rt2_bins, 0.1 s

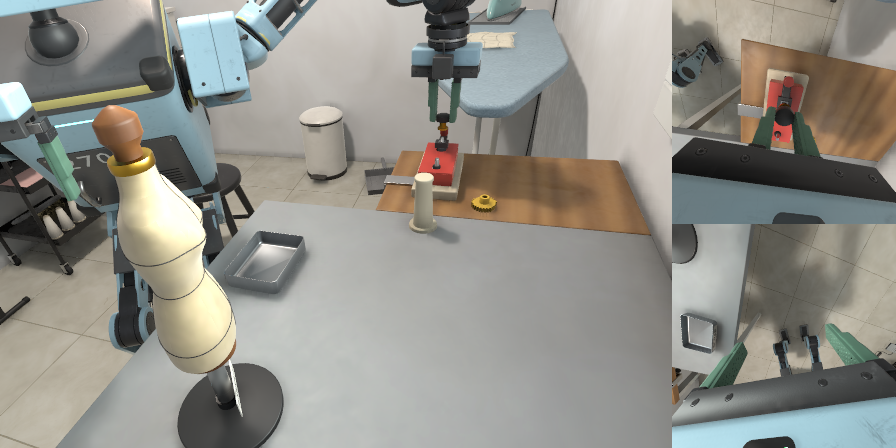R 499 5 192, 0 0 -100, 0 -100 0, 110. L 300 632 115, -1 -1 -100, 56 83 -1, 24. Base. Camera 1003 292 410, -82 14 -56, 23 97 -10

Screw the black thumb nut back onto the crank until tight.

0 128 128 128 128 128 128 0 128 128 126 128 128 128 221 128 128 128
